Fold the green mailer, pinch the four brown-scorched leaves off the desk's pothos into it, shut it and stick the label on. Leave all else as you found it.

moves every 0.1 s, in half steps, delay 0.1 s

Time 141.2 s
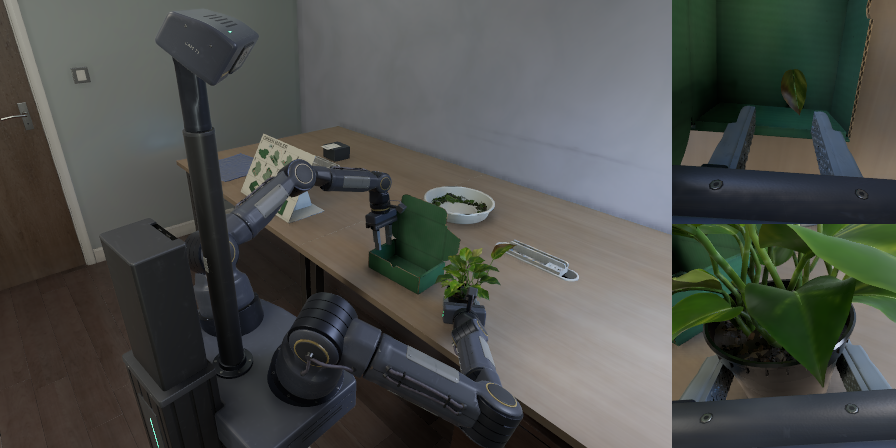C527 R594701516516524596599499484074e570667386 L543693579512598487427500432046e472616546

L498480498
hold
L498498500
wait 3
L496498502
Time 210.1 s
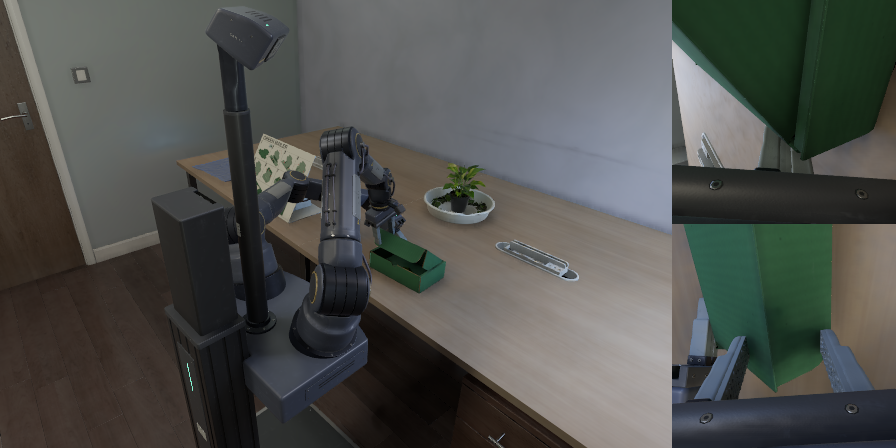C527 R543679570516598515429522434058e504579502 L567701588556557440462582542000e465643595

R508526506510500490500e482516514
R506524506506500494500
R506524504
R504522500
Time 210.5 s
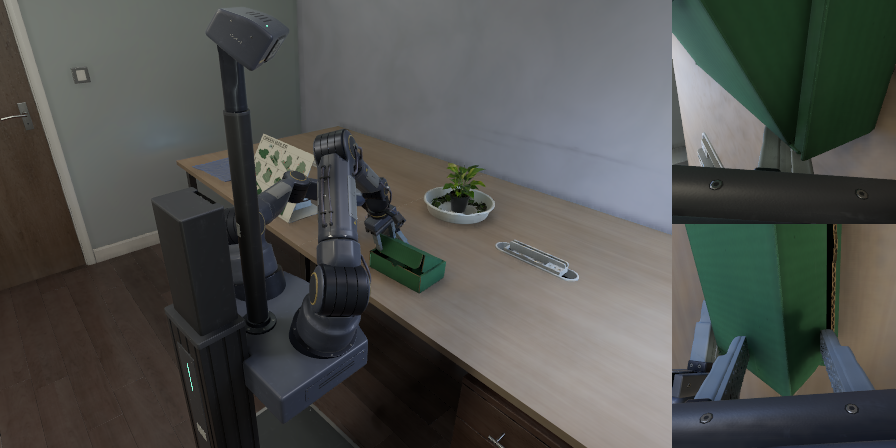C527 R544685572523595521430531435058e501582504 L567701588556557440462582542000e465643595

R500522496
R496518492496500506497
R494516492492500510496
R496510494494502508509
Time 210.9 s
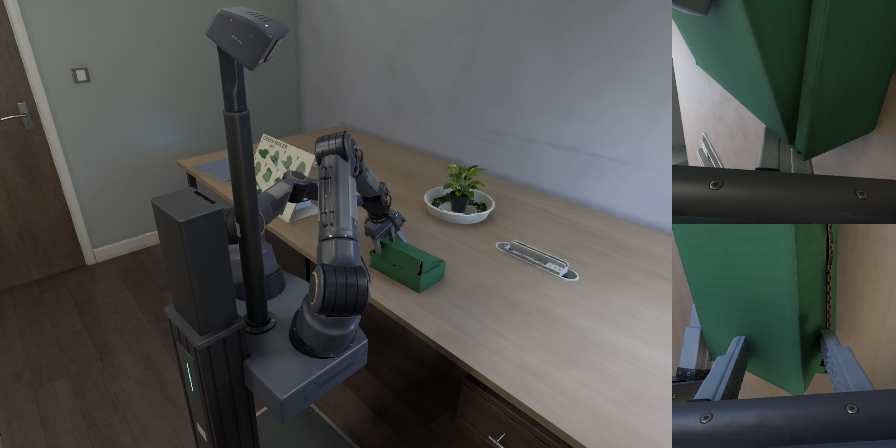C527 R544689571522595520430530435059e501583506 L567701588556557440462582542000e465643595

R498508496
R500504498498500502500
R500502498
hold
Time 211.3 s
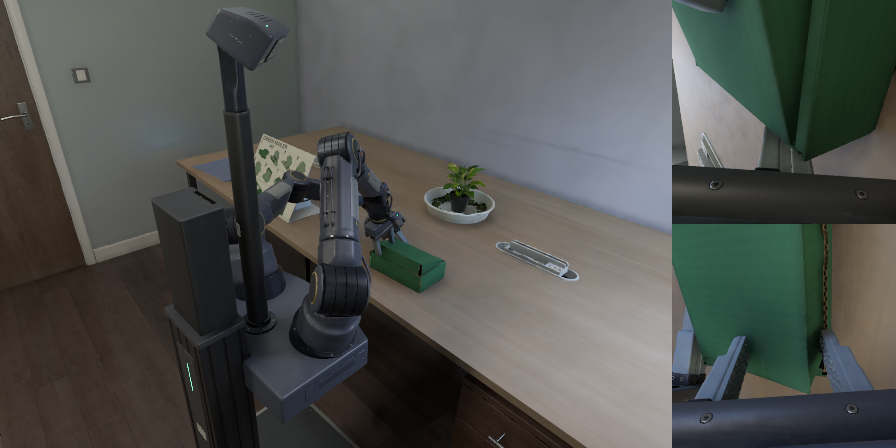C527 R544690571520596519430527435058e503584506 L567701588556557440462582542000e465643595

hold
R490506490494500508526
R482510482488500514500
R484510484488500514500
R488514488492500510500
